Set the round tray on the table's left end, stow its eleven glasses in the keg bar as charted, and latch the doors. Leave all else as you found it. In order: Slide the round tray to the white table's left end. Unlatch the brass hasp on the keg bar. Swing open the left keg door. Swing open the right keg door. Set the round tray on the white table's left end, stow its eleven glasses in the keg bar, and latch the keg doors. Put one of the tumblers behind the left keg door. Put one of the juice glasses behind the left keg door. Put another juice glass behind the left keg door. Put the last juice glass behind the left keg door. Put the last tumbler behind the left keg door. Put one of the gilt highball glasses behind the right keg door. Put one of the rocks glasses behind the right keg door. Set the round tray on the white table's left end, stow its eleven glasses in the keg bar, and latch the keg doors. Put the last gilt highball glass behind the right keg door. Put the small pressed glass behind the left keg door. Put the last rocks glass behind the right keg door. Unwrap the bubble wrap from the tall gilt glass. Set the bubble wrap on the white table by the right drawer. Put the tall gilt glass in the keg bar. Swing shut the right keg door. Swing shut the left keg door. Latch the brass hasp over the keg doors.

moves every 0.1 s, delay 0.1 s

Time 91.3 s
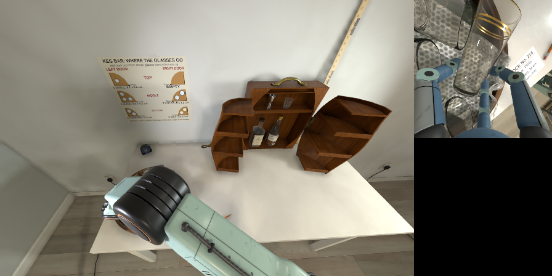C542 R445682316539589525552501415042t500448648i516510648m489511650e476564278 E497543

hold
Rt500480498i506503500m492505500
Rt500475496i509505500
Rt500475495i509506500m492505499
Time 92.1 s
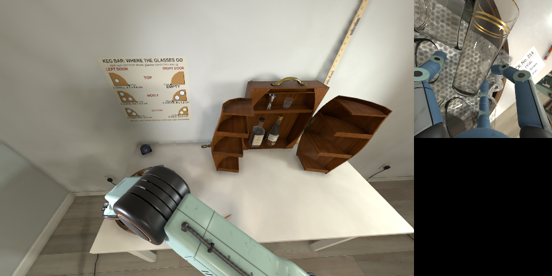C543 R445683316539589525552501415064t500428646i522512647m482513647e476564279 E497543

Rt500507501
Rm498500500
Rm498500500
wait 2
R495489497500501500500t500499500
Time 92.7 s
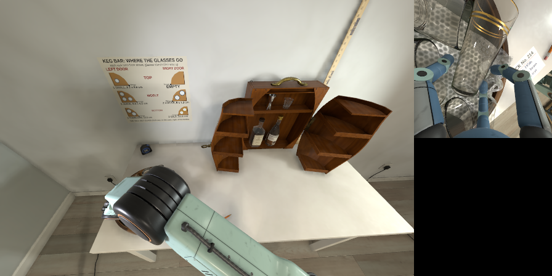C543 R445683316539589525552501415059t500434647i521512647m480512646e476564279 E497543

R490478494
R489473494500504503500
R491474495501509505500
R494480500502517508500
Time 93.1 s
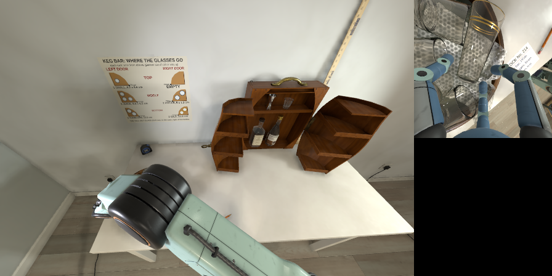C542 R441672314537590523546504411061t500434647i521513647m479512646e478558276 E497543

R497486503502523511500
R500490506502528513500
R501492507502529514500
R500493507502530514500
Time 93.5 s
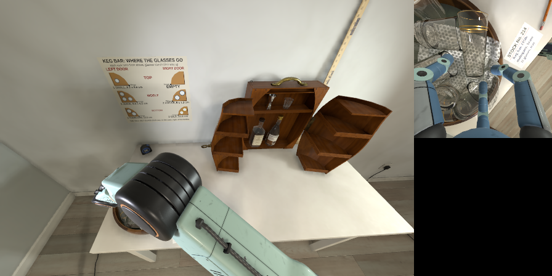C543 R440668315527595514507512401061t500434647i521513647m479512646e483552279 E497543

R499492507502530513500
R499492508501530512500
R499493508501530512500
R499493508501531512500
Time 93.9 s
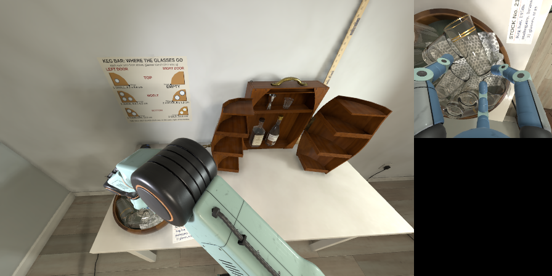C543 R439665318513599507461512409061t500434647i521513647m479512646e489547282 E497543

R499493508500531512500
R498493509500531513500
R498494508499530512500
R499493508499530512500
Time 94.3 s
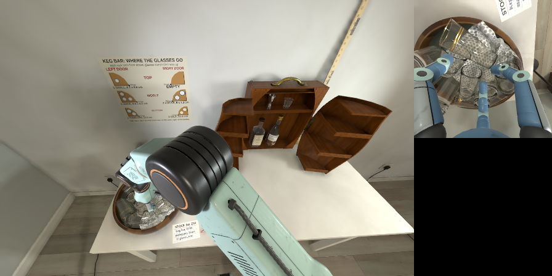C543 R438662322497600505423501436061t500434647i521513647m479512646e495543284 E497543

R498494509499530512500
R498495509498531512500
R498496508498531512500
R498495509498530512500
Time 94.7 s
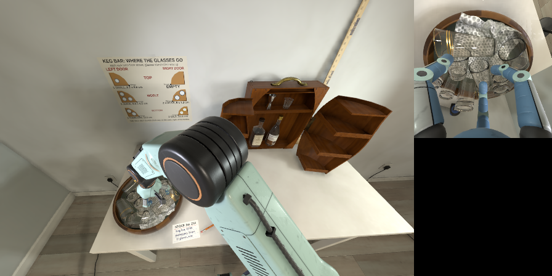C543 R437659326482598508404484478061t500434647i521513647m479512646e500539285 E497543

R498495509497530512500i500499500
R498496509497530512500
R499496510497530512500
R499496510496530513500
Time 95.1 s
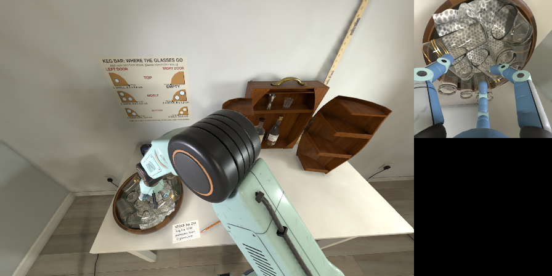C542 R435657330469594515409467523060t500434647i521512647m479512646e503536285 E497543

R499497510496529513500
R499496510496529513500
R499496510496529513500
R499497510495529514500
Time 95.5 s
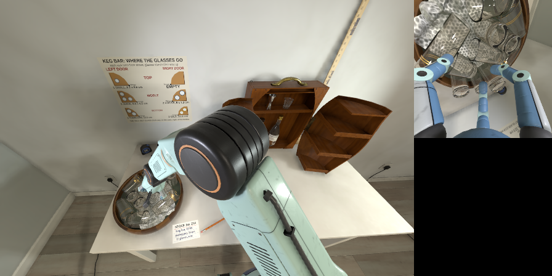C543 R435656335460588525435454561060t500434647i521512647m479512646e505535285 E497543

R498497510495529515500
R498497511495529515500
R498496511495528516500
R499496510495528516500
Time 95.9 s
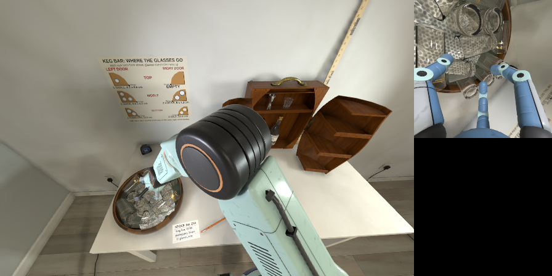C543 R434654340454581537479450584060t500434647i521512647m479512646e505535285 E497543

R498496510494527517500
R498497510494527517500
R498497511494527518500
R498497511495527519500
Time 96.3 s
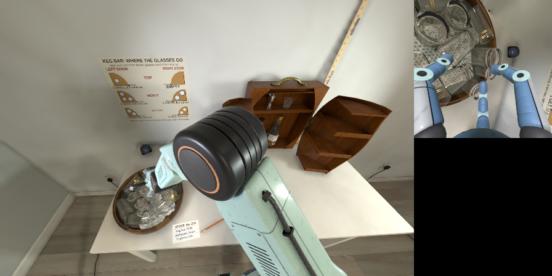C543 R433652345452572549527459587060t500434647i521512647m479512646e504536285 E497543

R499497510495526519500
R500497510495526519500
R501498510495525520500
R502498510495524520500
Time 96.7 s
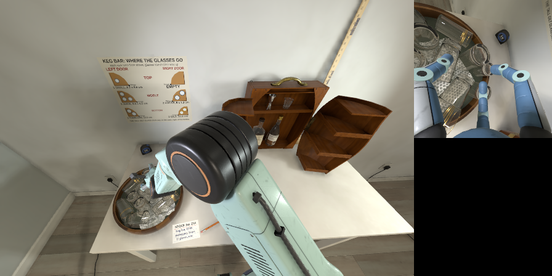C542 R433651350454563563568479571060t500434647i521512647m479512646e501538285 E497543

R502498509496523519500
R501498505498515512500
hold
R501500500500501501500
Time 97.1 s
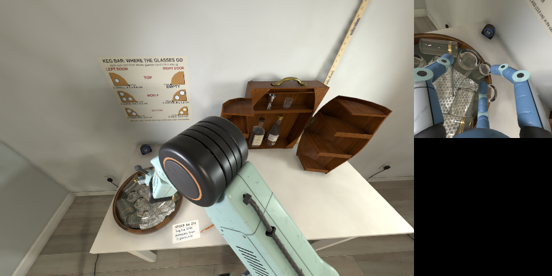C542 R433650352458557570584496554060t500434647i521512647m479512646e499540285 E497543

hold
hold
Rt500496501i495498500m504497500
Rt500497501
Rt500496501
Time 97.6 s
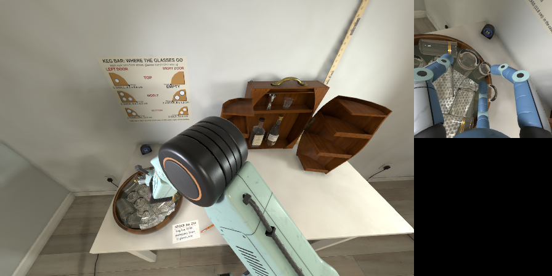C542 R434650352458557570584496554059t500431647i519511647m481511647e499540285 E497543

Rt500495500
Rt500494500
Rt500494499
Rt500493499
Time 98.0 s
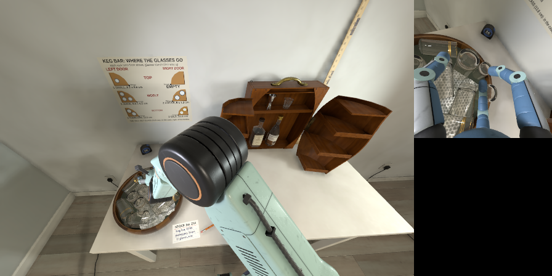C542 R434650352458557570584496554060t500425647i516510647m483510646e499540285 E497543

Rt500495499
hold
hold
R495510507
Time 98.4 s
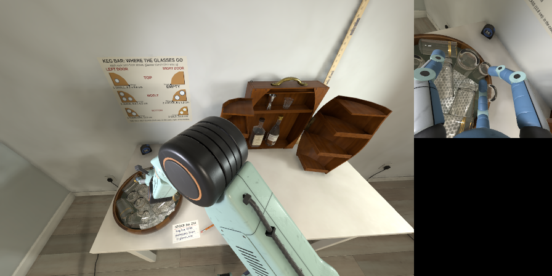C542 R434650352458557570584496554063t500419646i516510647m483510646e499540285 E497543

R491520513
R491524514
R492523512
R493520510
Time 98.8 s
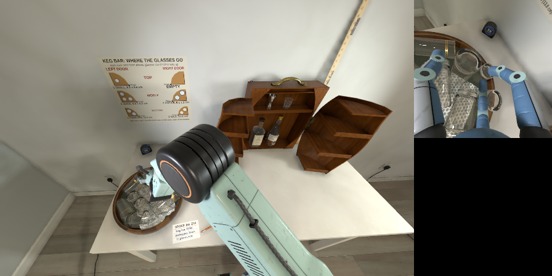C543 R430659358458557570584496554063t500419646i516510647m483510646e494549289 E497543

R495517508
R496513506
R497510505
R499506503
